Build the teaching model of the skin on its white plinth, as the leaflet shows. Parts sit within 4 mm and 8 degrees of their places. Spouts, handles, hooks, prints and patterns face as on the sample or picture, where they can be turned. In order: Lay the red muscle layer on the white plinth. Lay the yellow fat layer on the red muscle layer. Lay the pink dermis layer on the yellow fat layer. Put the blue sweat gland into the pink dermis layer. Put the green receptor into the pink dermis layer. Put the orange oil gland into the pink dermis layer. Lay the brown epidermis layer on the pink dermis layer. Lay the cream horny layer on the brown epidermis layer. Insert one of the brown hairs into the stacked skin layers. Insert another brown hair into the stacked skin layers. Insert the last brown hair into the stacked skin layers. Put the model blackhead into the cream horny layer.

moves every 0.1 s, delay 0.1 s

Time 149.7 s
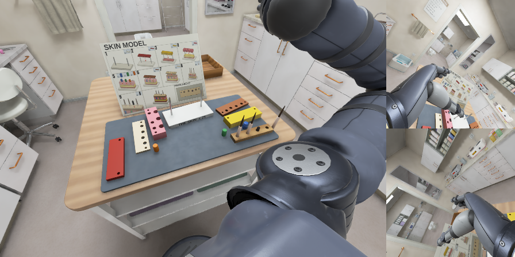C547 R534509369448500585585511552096t515488623i521606624m504606625r487607622l472604602e608542317 L395532319582510557556512418096t515512623i521394624m504394625r487393622l472396602e387588217 E458547

hold
R500497500e500497500 L500497500
R500490500e500491500 L500490500e500491500
R500483499e499484502 L500482500e500483500
R500477499e498480503 L500477499e499477500
R500473500e496480506 L500474499e499475501
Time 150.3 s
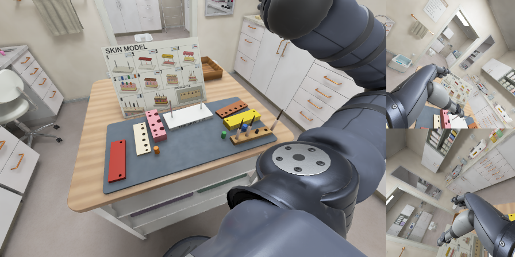C547 R534508369448500585585511552096t515488623i521606624m504606625r487607622l472604602e608542317 L395532319582510557556512418096t515512623i521394624m504394625r487393622l472396602e386587217 E458547

R500476500e498480504 L500476500e500477501
R500479500e500478500 L500478500e500478500
R500483500e504475494 L500483500e501482499
R500490500e504481493 L500490500e501489498
Re502492496
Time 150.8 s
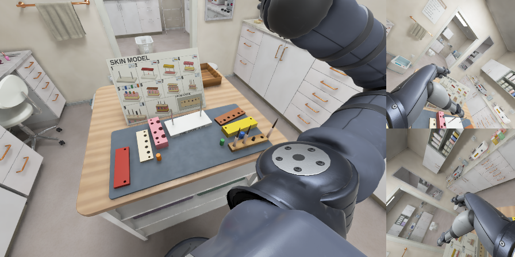C547 R534508369448500585585511552096t515488623i521606624m504606625r487607622l472604602e607542317 L395531319582510557556512418096t515512623i521394624m504394625r487393622l472396602e386587217 E458547

L500500500
hold
L500500500
R500499499
B500500496
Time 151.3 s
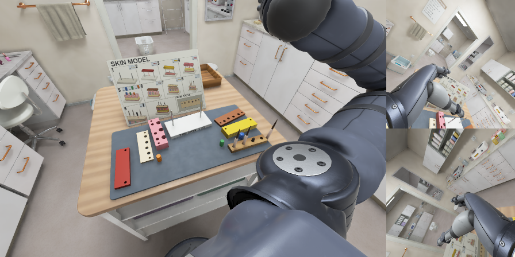C547 R534509369448500585585511552096t515488623i521606624m504606625r487607622l472604602e608542316 L395533319582510557556512418096t515512623i521394624m504394625r487393622l472396602e387588216 E458547

B502500486
B503500473
L501500502 B505500459
R502501501 L502500502 B506500448
B507500439
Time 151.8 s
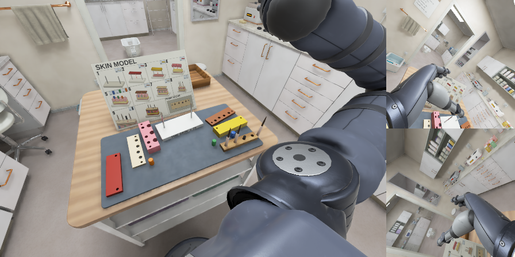C547 R534509369448500585585511552096t515488623i521606624m504606625r487607622l472604602e606542319 L395533319582510557556512418096t515512623i521394624m504394625r487393622l472396602e387588214 E458547

R502500500 L502499501 B507500432
B508499428
B509499426
B509499427
B508499430
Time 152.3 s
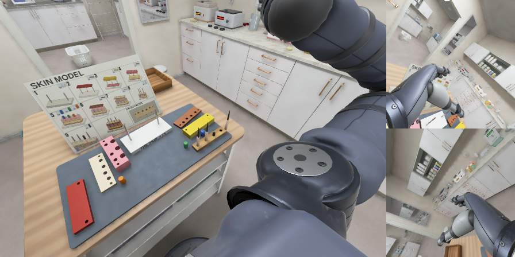C547 R535509369448500585585511552096t515488623i521606624m504606625r487607622l472604602e609541316 L396532320582510557556512418096t515512623i521394624m504394625r487393622l472396602e387588217 E458547

R500499499 B507499435
B507500443
B506500454
L498500499 B504500465
R498500500 B502500478
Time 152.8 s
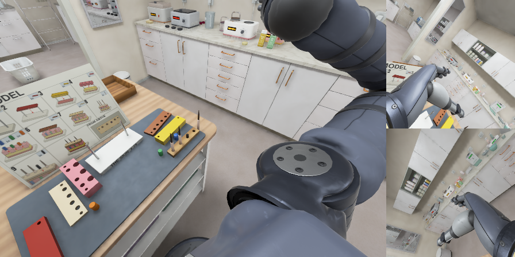C547 R535509369448500585585511552096t515488623i521606624m504606625r487607622l472604602e608541315 L396532320582510557556512418096t515512623i521394624m504394625r487393622l472396602e386588217 E458547

L499500498 B501500491
R499499499 L499500497
R498499499
hold
hold
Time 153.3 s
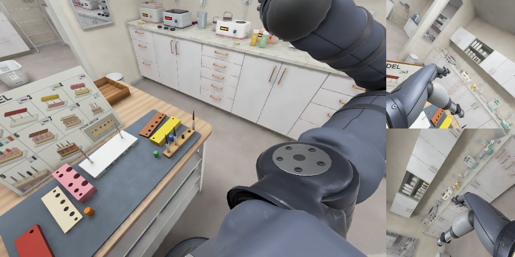C547 R534509369448500585585511552096t515488623i521606624m504606625r487607622l472604602e608542317 L395533319582510557556512418096t515512623i521394624m504394625r487393622l472396602e387588217 E458547

hold
hold
hold
hold
E508500
E532500
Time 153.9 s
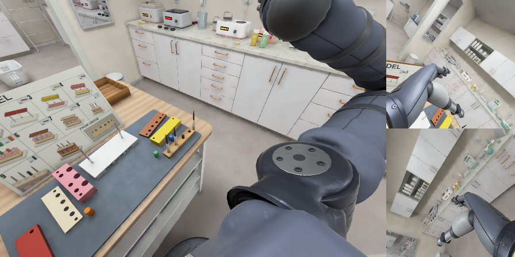C547 R534509369448500585585511552096t515488623i521606624m504606625r487607622l472604602e608542317 L395533319582510557556512418096t515512623i521394624m504394625r487393622l472396602e387588216 E458547

E565500
E595500
E613500
E612500
E593500
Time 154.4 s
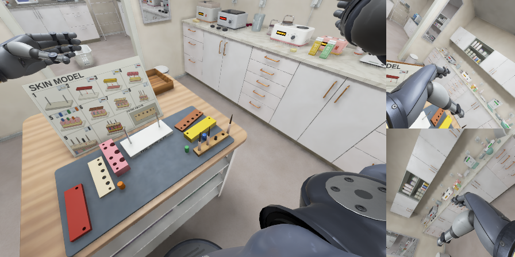C547 R581509349480500598597511520096t515488623i521606624m504606625r487607622l472604602e632542275 L433533351596510525524512404096t515512623i521394624m504394625r487393622l472396602e390588257 E478547

E560500
hold
hold
hold
hold
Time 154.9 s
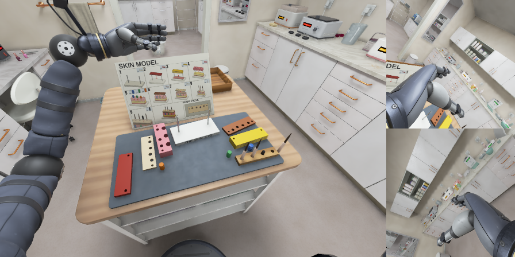C547 R616509317513500599598511487096t515488623i521606624m504606625r487607622l472604602e640542230 L477533367599510492491512401096t515512623i521394624m504394625r487393622l472396602e405588293 E497547

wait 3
Lr500501500
Li501500500m501500500r500518501l500505503
Li502500500r501547490l503533506
Lm502500500r502563461l507560489
Li502500500r502546449l507559461
Lr501520456l502532454
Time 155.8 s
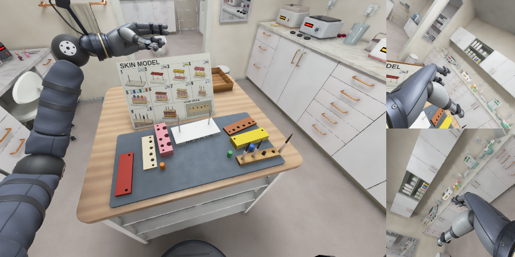C547 R616509317514500599598511486096t515488623i521606624m504606625r487607622l472604602e640542230 L477533367599510492491512401096t515512623i523395624m505394625r488439611l476428608e405588293 E497547

Lr501503479l501507468
Ll501499490
Lr500500498l501500498
L500499499r500500498l501500498
L501497498500501499500
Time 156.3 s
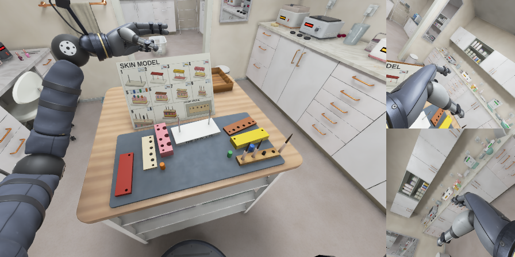C547 R616509317514500599598511486096t515488623i521606624m504606625r487607622l472604602e640542230 L477533367599510492491512401096t515512623i524395624m506394625r490460567l479461562e405588293 E497547

L502494496499502497500e498498500
L503491494498503495500l500500499e496496500
L504487492498504494500l500500499e496495500
L505484490497505492500e495493500
L505482488495505490500e494493499
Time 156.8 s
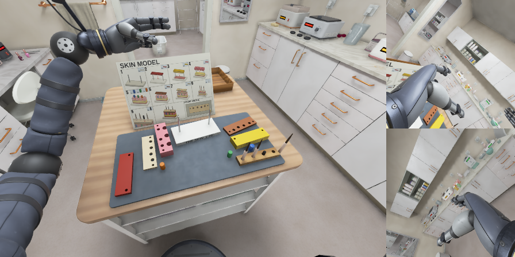C547 R616509317514500599598511486096t515488623i521606624m504606625r487607622l472604602e640542230 L479527364599502486486510401096t515512623i524395624m506394625r490460566l479461560e404586293 E497547

L504479486494506489500e494493499
L504476485493508488500e493491500
L503475485492508486500e492489500
L502475486490509485500e491490498
L500473486488510485500e491488498
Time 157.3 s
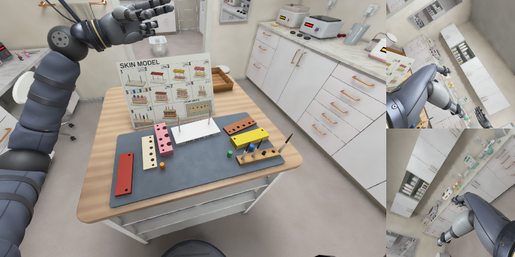C547 R616509317514500599598511487096t515488623i521606624m504606625r487607622l472604602e640542230 L481515356595479476476503403096t515512623i524395624m506394625r490460566l479461560e400582293 E497547

L498473487485510484500e490486498
L496473489483510483500e488486496
L494475492481510482500e489487496
L492477497478510481500e488485495
L490479502475509481500e488486494
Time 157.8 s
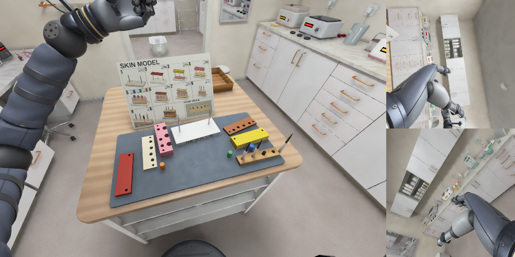C547 R616509317514500599598511486096t515488623i521606624m504606625r487607622l472604602e640542230 L479500350577443471456486411096t515512623i524395624m506394625r490460566l479461560e395574291 E497547

L488483506473509481500e488487493
L486488510471509481500e488484493
L484493515469508481500e487485491
L483500520467506481500e487485490
L482508524465505482500
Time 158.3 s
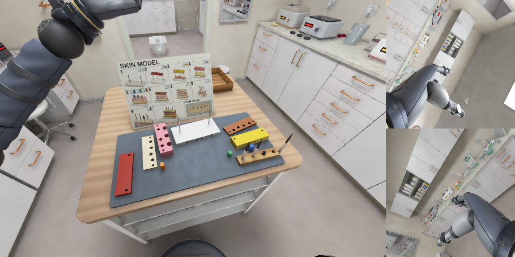C547 R616509317514500599598511486096t515488623i521606624m504606625r487607622l472604602e640542230 L470490357543410505432463437096t515512623i524395624m506394625r490460566l479461560e388566287 E497547

L482516525463504482500
L481524525462503481500
L480532524461501481500e488488487
L480540522460500482500e488487486
Re500501501 L481548517459499483500e488486485
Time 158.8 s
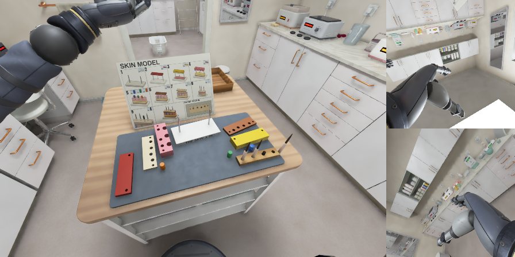C547 R616509317514500599598511486096t515488623i521606624m504606625r487607622l472604602e640542230 L459501371516421560416458467096t515512623i524395624m506394625r490460566l479461560e381559281 E497547

L480552511459497483500e488487486
L481556504459496484500
L480558498459494484500
L479559490459493485500e491490484
L479558483460492487500e491488483
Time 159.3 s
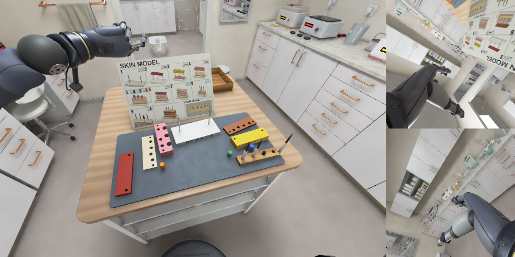C547 R616509317514500599598511486096t515488623i521606624m504606625r487607622l472604602e640542230 L446537377492492599404474490096t515512623i524395624m506394625r490460566l479461560e375552272 E497547

L481554476461491488500e491489483
L484551469462491488500e493492485
L487546464464492489500e493492484
L489540461466493490500e495494487
L492534459467493490500e495495487
